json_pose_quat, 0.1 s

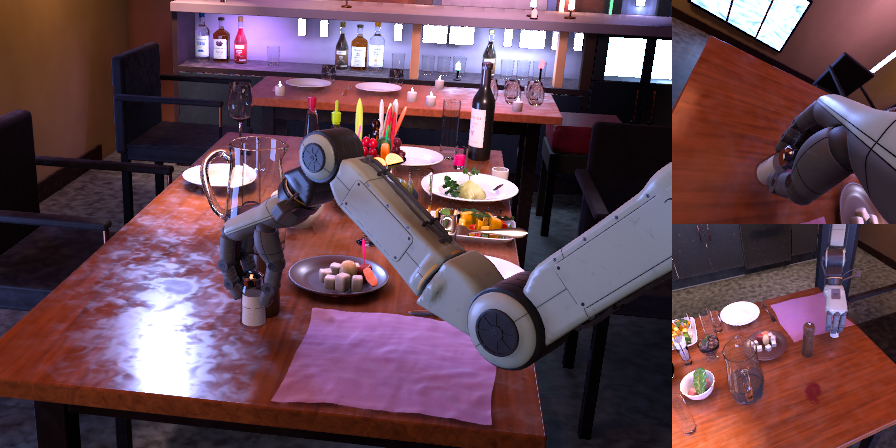R 779 54 98, 0 0 -100, 98 18 0, 29, tips 20 31 148, 27 79 150, 5 78 150, -16 73 145. Camera -129 836 639, 65 -68 -34, -72 -70 4
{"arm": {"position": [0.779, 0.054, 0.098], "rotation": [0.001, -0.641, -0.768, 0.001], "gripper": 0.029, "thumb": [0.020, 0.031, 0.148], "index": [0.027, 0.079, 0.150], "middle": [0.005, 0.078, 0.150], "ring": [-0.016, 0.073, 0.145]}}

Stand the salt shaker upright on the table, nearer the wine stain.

{"arm": {"position": [0.816, 0.093, 0.097], "rotation": [-0.001, -0.641, -0.768, -0.003], "gripper": 0.014, "thumb": [0.022, 0.049, 0.144], "index": [0.026, 0.067, 0.147], "middle": [0.005, 0.072, 0.148], "ring": [-0.016, 0.074, 0.146]}}
